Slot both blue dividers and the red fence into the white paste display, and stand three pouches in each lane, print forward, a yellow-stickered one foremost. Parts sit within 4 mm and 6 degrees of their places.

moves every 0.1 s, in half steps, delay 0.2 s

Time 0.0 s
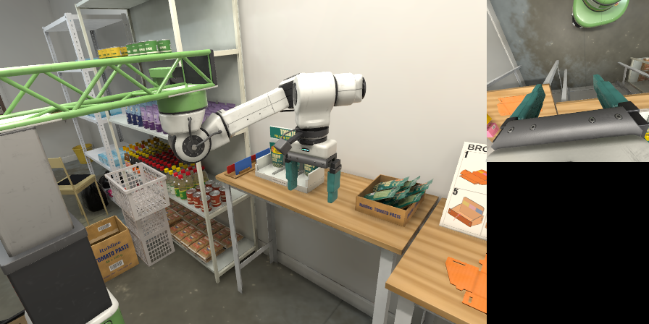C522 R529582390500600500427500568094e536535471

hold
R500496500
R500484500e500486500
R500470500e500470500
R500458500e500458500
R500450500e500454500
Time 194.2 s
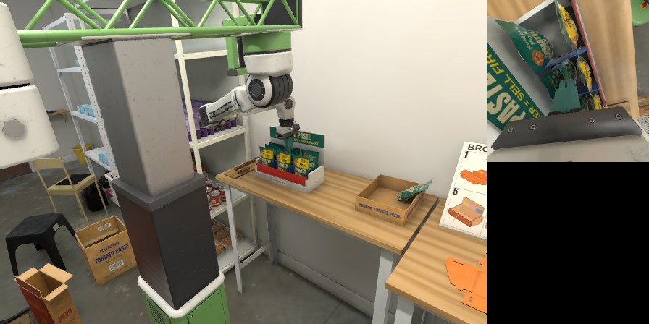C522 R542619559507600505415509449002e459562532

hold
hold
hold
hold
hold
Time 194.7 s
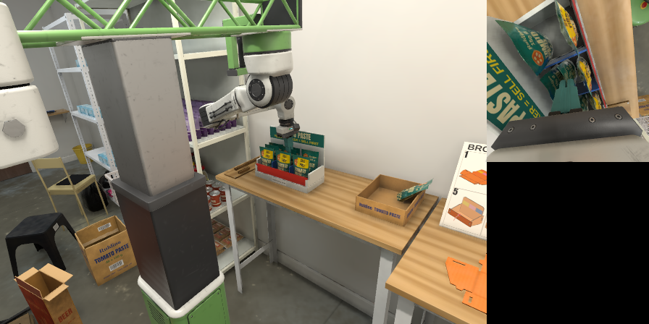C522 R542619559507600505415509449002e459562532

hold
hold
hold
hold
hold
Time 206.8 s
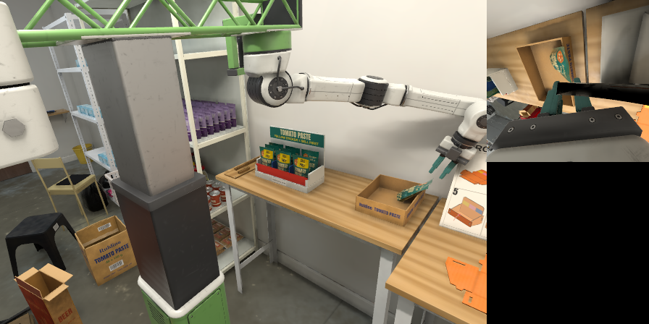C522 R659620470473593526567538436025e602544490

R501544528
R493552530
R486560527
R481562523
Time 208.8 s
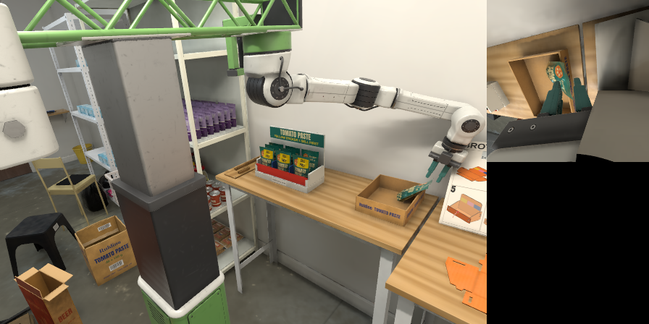C522 R661626476484596523568528432025e599546498

R486484512489496492500
R480478513486496488500
R471482509484496488500
R463490498482496489500
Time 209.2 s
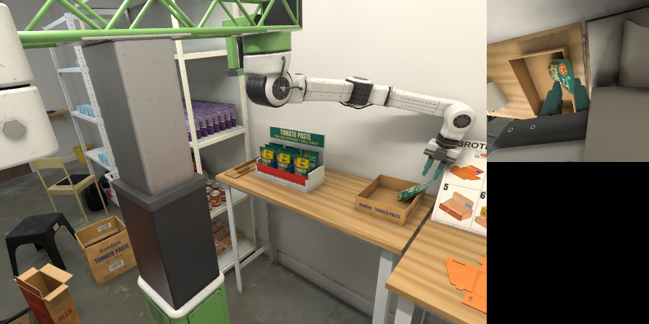C522 R657623479488598515570519431025e594545509

R458500480484498490500e464504552
R454510467489498492500e472506537
R456520456493498495500
R460528454495500497500
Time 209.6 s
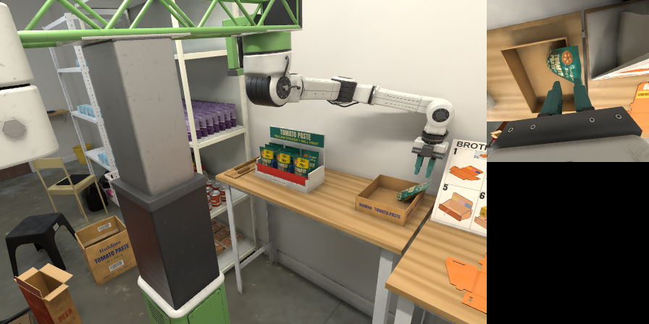C522 R649623475496600504572506431025e587546520

R469530458
R477530469
R487524480
R492514487
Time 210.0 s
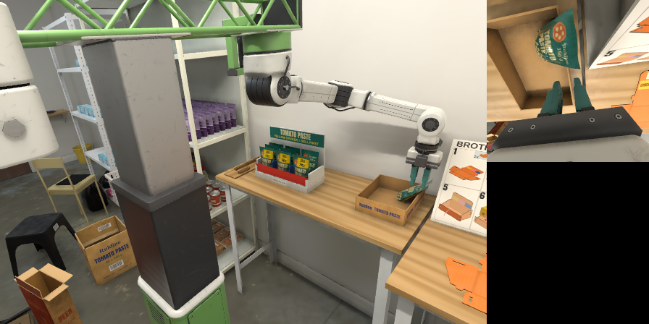C522 R642629467497600502573504431025e585551520

R495506495
hold
R500500500
hold
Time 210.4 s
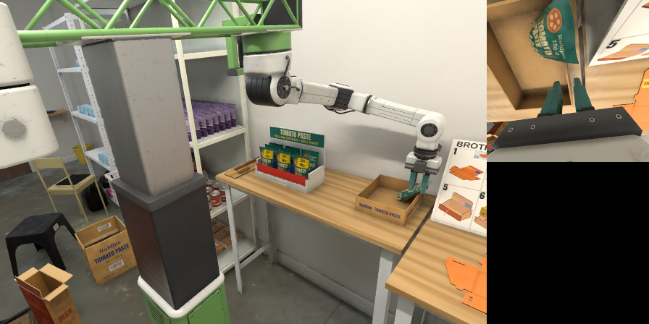C522 R641631465497600502572504431025e585552520

R500500500
R500506500
R500516500
R498528500
R498540502e499516494
R498544502
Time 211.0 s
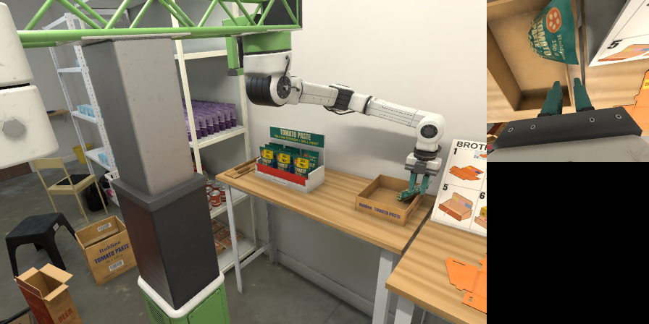C522 R641634465497600502573504431025e585554519

R500542502
R500532502
R500522500
hold
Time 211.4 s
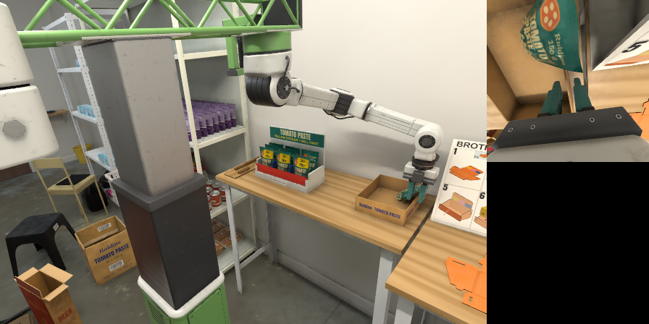C522 R641643465497600502572504431025e585558517

hold
hold
hold
R500500500500500500497
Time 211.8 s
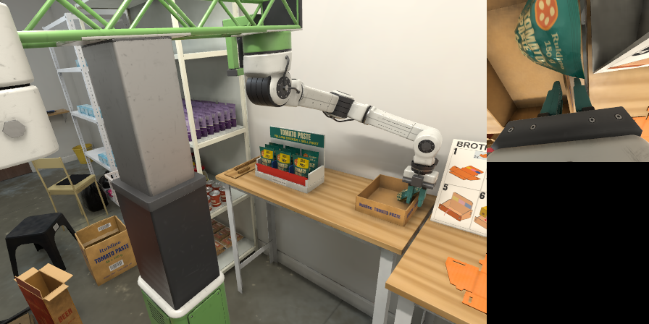C522 R641645465497600502572504431025e585559517

hold
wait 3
R498498500500500500497
hold
R500500500500500500497
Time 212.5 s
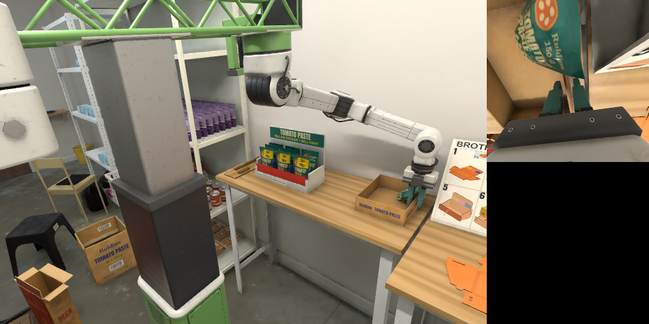C522 R640645465497600502572504431019e585559517

hold
R500500500500500500497
hold
R500498500500500500497
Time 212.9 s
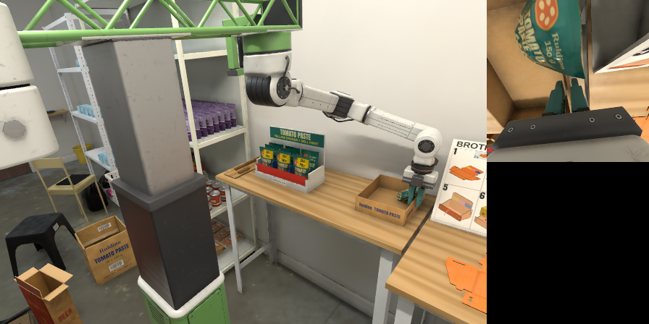C522 R640645465497600502572504431013e585559517

hold
R500500500500500500497
hold
R500500500500500500497
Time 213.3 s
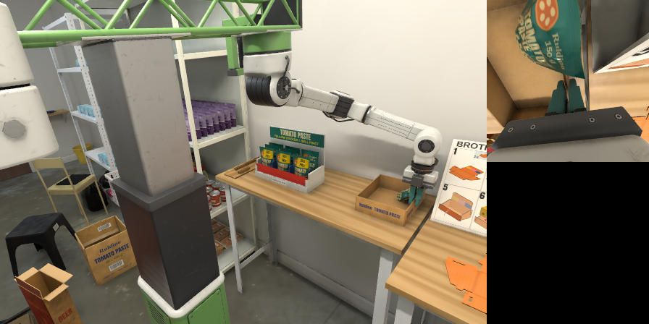C522 R641645466497600502572504431005e585559517

hold
hold
hold
R496500503
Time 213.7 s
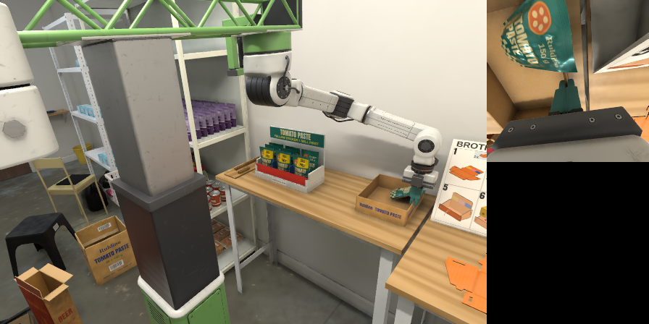C522 R641645466497600502572503431003e585559517

R495500505500500500507
R489500510
R486500512
R481500517
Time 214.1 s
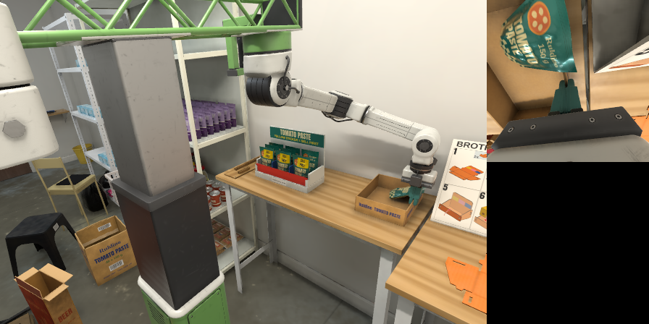C522 R639645467498600501572503431003e583559519

R479500520
R481500519
R484500517e492492513
R488500512
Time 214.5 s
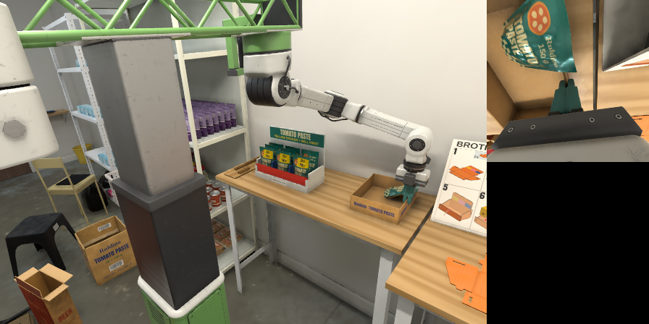C522 R636645470498600501572503431003e580559523

R491500508
hold
hold
hold
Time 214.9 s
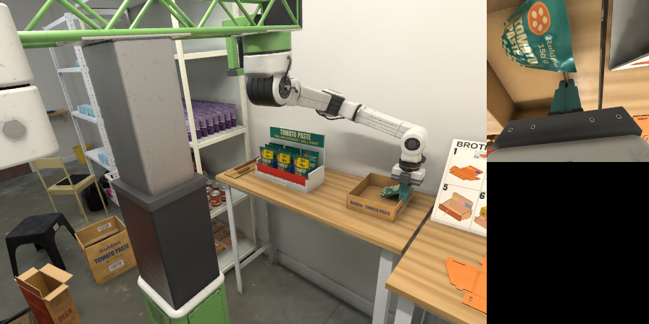C522 R634645472498600501572503431003e579558525

R498500502
R496500503
R493500505
R489498508
R488498512
R488498514
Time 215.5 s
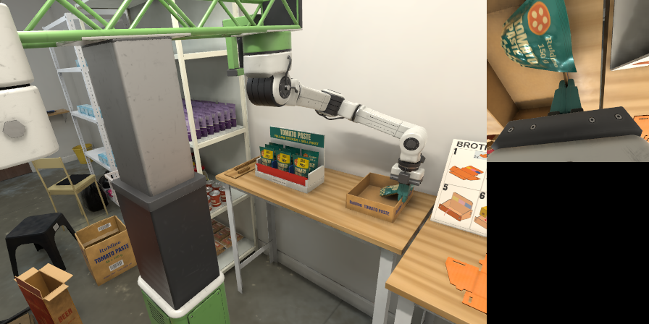C522 R633645473498600501572503431003e578558526

R486498514
R482498515
R482498515
R484498515
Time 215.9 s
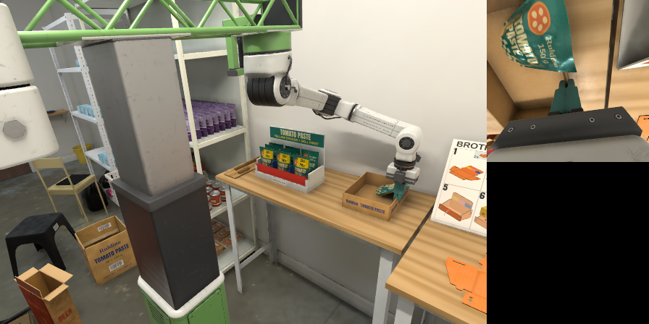C522 R630645476498600501572503431003e574558529

R484498515
R486498514
R488498512
R489500510
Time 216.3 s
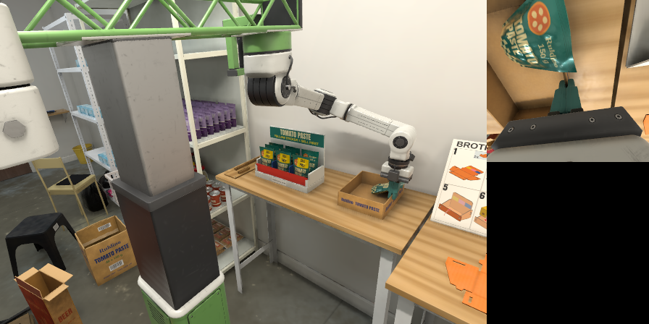C522 R626645479497600501572503431003e571558532

R493500507
R495498505
hold
hold
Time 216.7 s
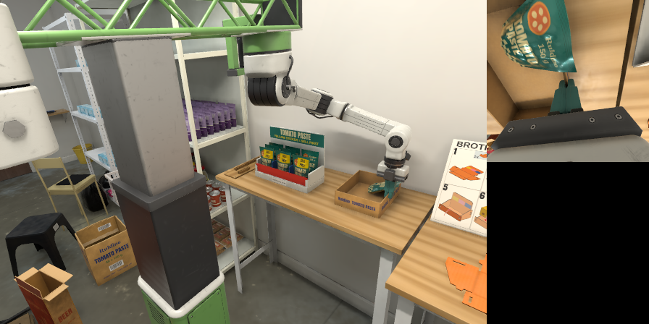C522 R625645481498600501572503431003e569558534

hold
hold
hold
R500498498
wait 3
R500498500502500500522
hold
hold
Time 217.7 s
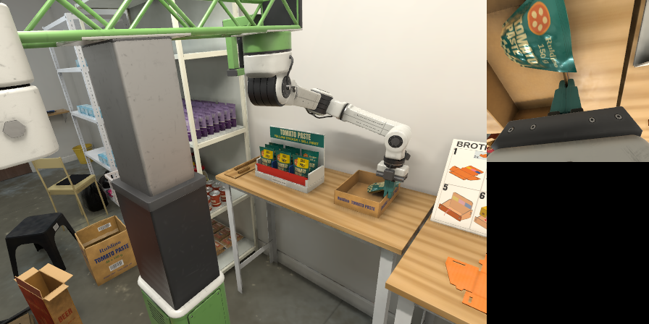C522 R624645481497600502572503431003e569558533

hold
hold
hold
R500496500
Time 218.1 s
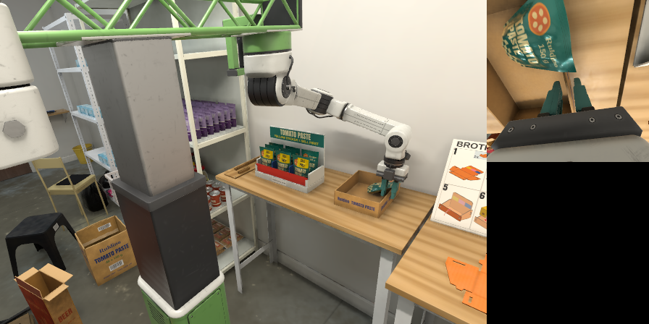C522 R624644481497600502572503431025e570558533

R500488500
R500472500500500502500e507478503
R502454502503500506500
R513442508510500511500
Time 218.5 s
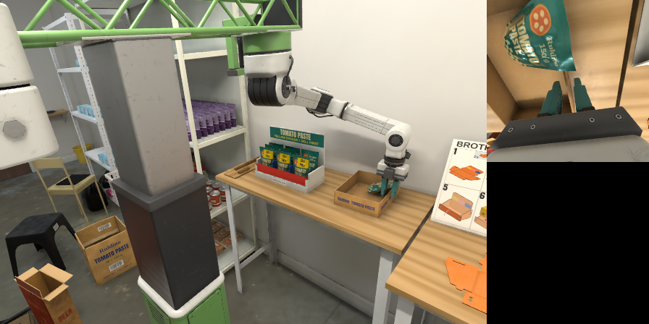C522 R624642481497600502572504431025e570555534

R529436516517500517500
R546442521524500522500
R558458523527500526500
R556472521522500523500
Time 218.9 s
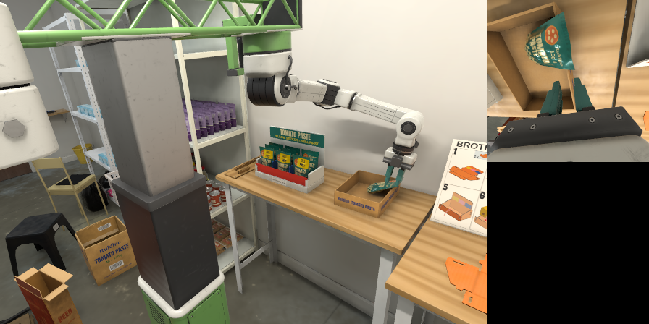C522 R630629484485598514571520433025e580547528

R541484516517500516500
R524492510509502509500
R509496505505502503500
hold
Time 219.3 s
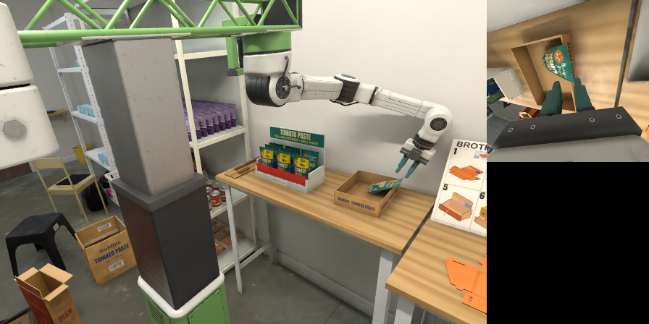C522 R640625488472593526567538436025e590544516

R500500500
Re500494500
hold
hold
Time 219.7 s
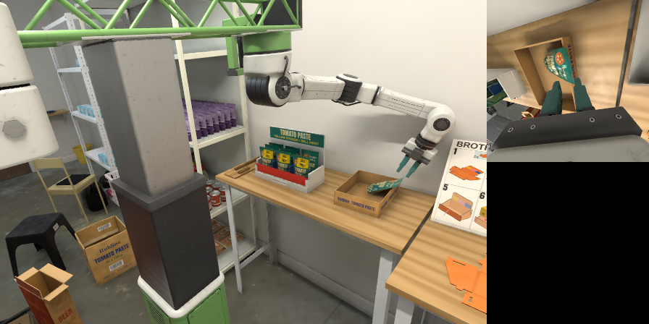C522 R640625488472592527566538436025e591543515

hold
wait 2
R498502500
hold
hold
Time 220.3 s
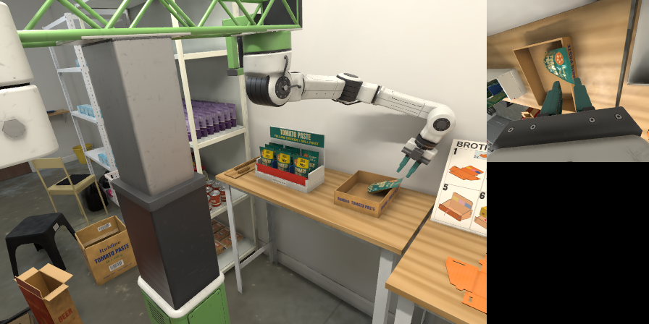C522 R640625488473592527567538436025e591543515

hold
R503506508
R508518515500498500500
R507532521
R504540524
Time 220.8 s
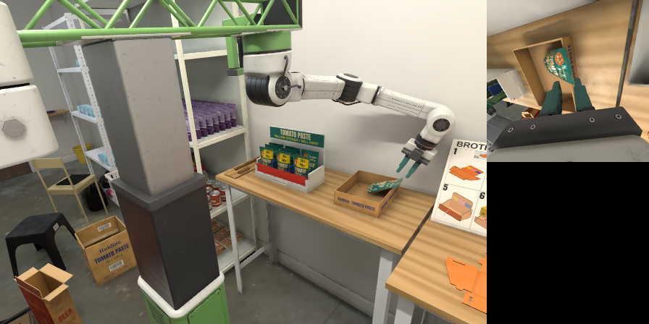C522 R640626489473592526567538436025e591545515

R497542521
R492538513
R491528508
R495518507
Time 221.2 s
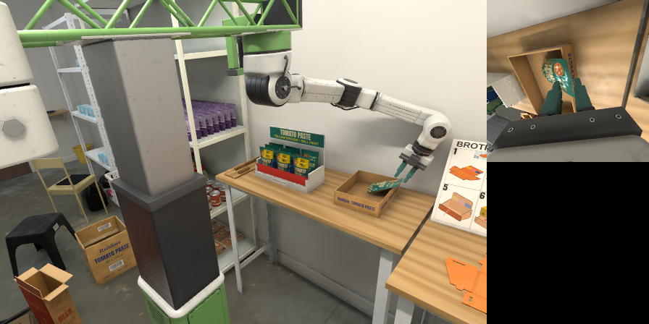C522 R640635494472592526567538436025e590550515

R499508504
R498502500500498500500
hold
hold
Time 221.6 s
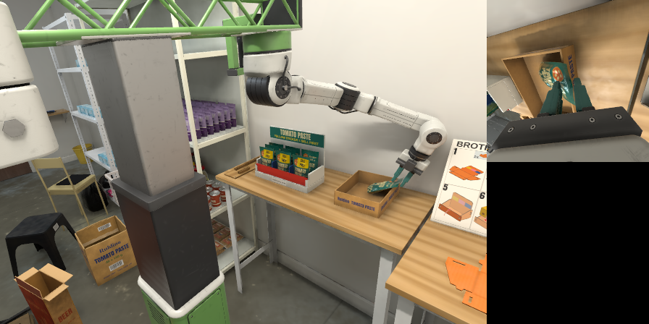C522 R640638495472592526567538437025e589551515

hold
Re498508500
Re487530504
Re482544503
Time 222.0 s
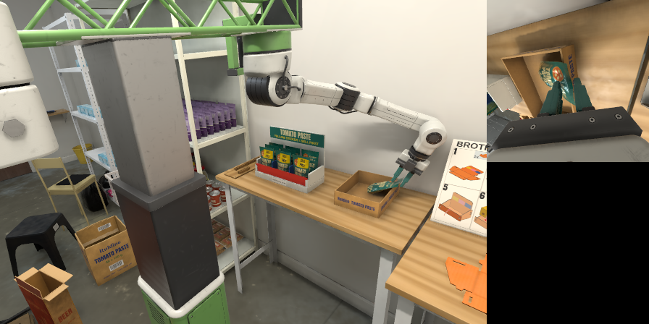C522 R639638495472592526568538437025e589552515

Re482544501
Re484542499
Re483544495
Re485544492
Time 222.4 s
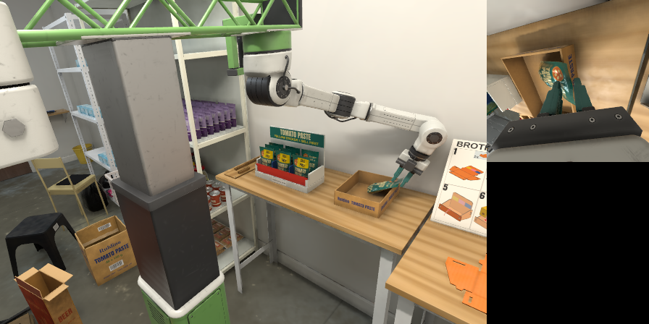C522 R639638495472592526568538437025e585561515

Re484542490
hold
hold
hold
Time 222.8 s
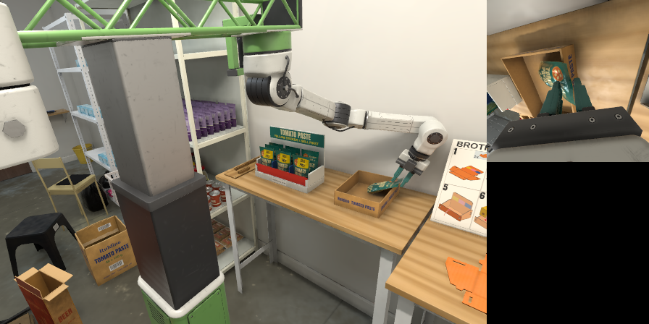C522 R639638495472592526568538437025e582569514

hold
R500500500500500500497
hold
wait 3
R500498500500500500497
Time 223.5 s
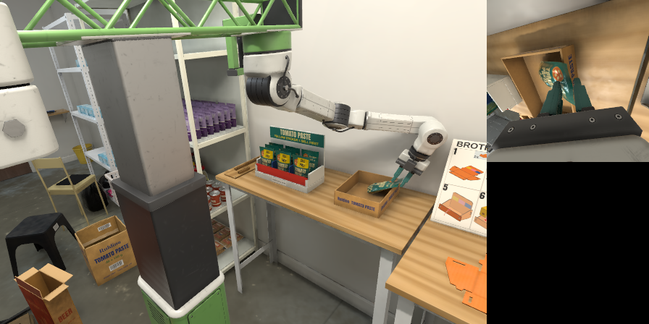C522 R639638495472592526568538437022e582569514

hold
R500498500500500500497
hold
R500500498500500500497
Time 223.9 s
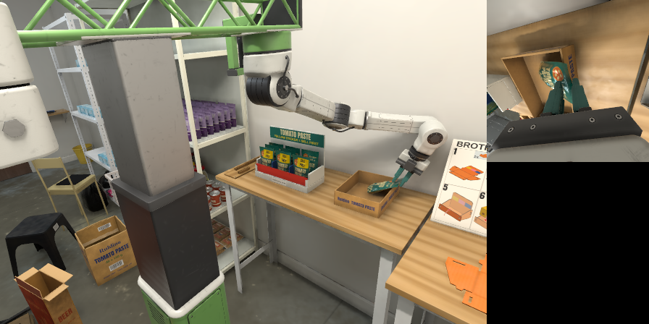C522 R639638495472592526568538437016e582569514

hold
R500500500500500500497
hold
R500498500500500500497
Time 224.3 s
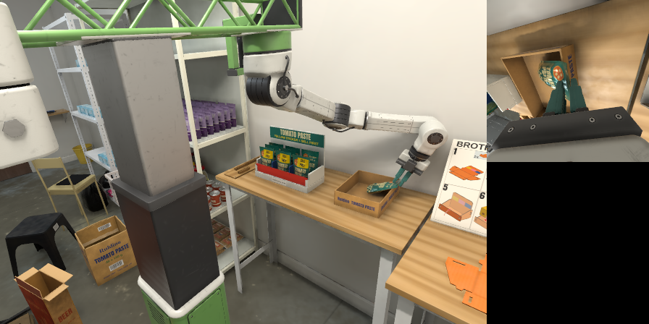C522 R639638495472592526568538437011e582569514

hold
R500500500500500500497
hold
hold
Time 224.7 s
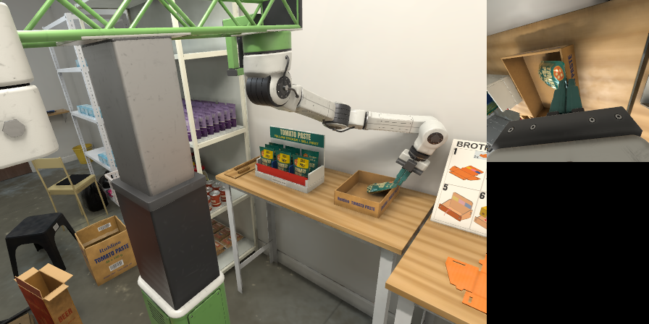C522 R640638495472592526568538437002e582569514

R498496500
R496492503498500498500
R493486507495502495507
R488478512492502489500
R481468517488500486500
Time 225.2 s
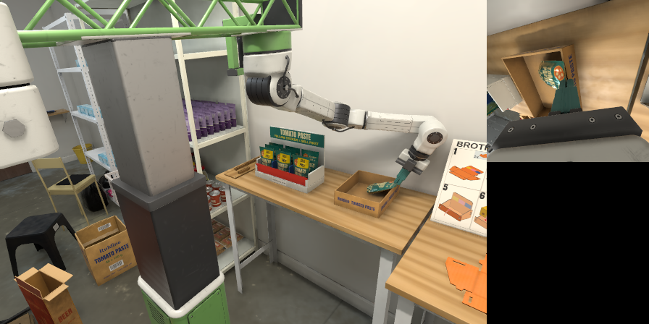C522 R639637495473593525568537436002e580569516

R472460527483500483500e440492568
R465456532481500481500e427490575
R461450537479500481500
R461442537481500483500
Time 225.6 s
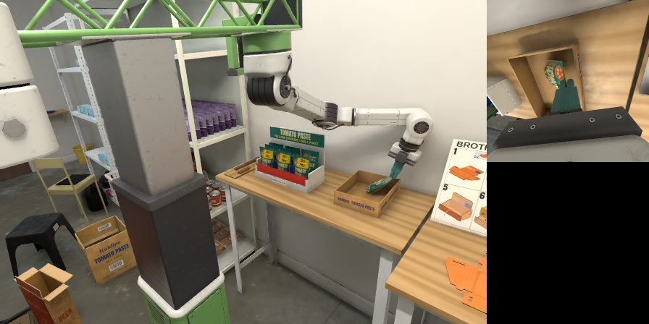C522 R634630500484597516571522433002e567568530

R461432535483498484500
R460426531488494488500e439466548
R458428527493486493500e451452546
R450436526497474496500e452448542
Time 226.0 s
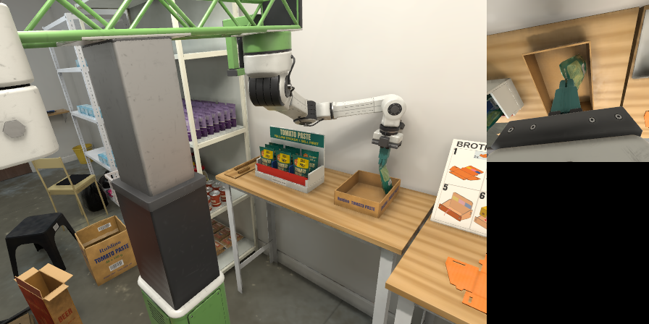C522 R626617507498600503573503432002e551566541

R437450526500460498500e440450542
R426460528500450498500e429456538
R417474528500442498500e416478530
R413478528500438498500e413474524
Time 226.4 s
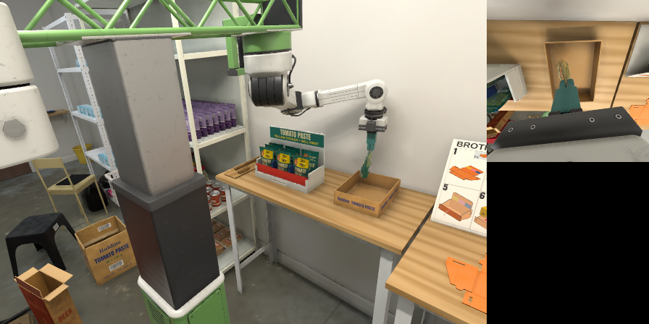C522 R614605513501600501587500451002e538555550

R411480529500436500500e406476521
R412480531500436500500e407490511
R412482533500438498500e400476508
R413484536499438496500e395474501
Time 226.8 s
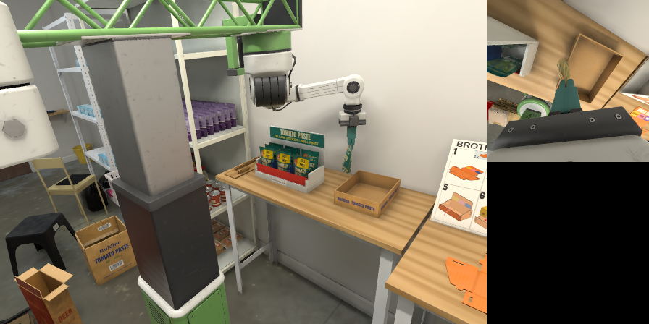C522 R595600520502600502600498495002e517552554

R414488544499438496500e389488492
R419492552499442496500
R426496557501448496500
R436500555501458496500
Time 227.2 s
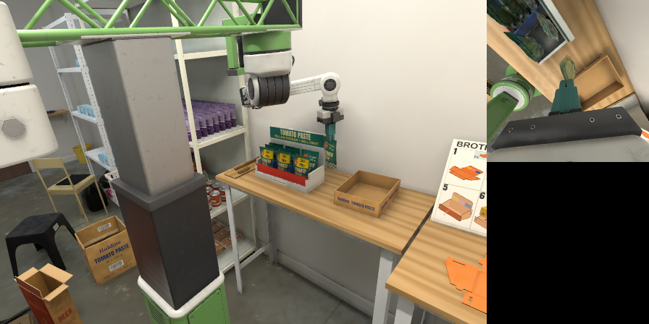C522 R576597528504600503591495541002e493549553

R448502551502468498500
R458502543502478498500
R469502533502488500500
R479500522500494500500
